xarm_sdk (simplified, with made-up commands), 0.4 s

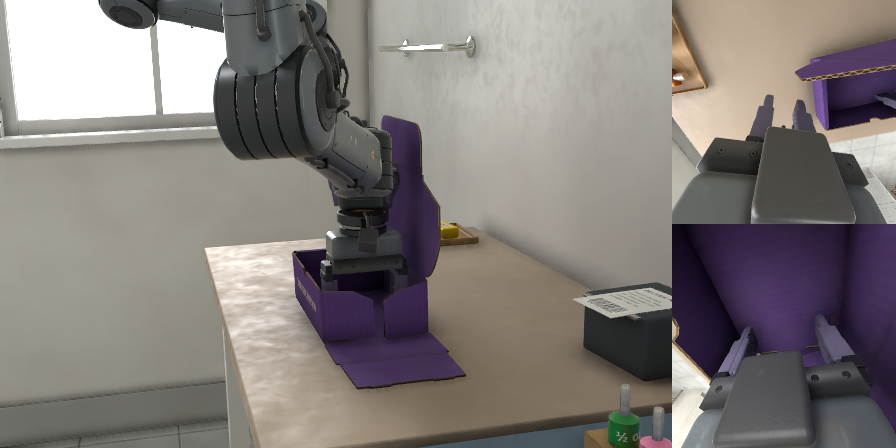R 339 -67 815, 0 0 -100, 88 -47 0, 85. L 485 135 943, 11 -16 -98, -78 -62 1, 30. Base. Camera -390 -854 1182, 64 74 -21, 75 -66 -3
right.set_servo_cartesian([339.3, -66.8, 814.7, 180.0, -0.1, 61.8])
right.set_gripper_position(764)
left.set_servo_cartesian([484.7, 134.5, 943.4, 179.5, -11.1, -51.3])
left.set_gripper_position(270)
base.move(0.0, 0.0, 0.0)

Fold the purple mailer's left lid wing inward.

right.set_servo_cartesian([337.8, -67.6, 802.9, 179.8, -0.3, 61.9])
right.set_gripper_position(756)
left.set_servo_cartesian([523.2, 107.2, 951.7, 179.5, -13.2, -65.6])
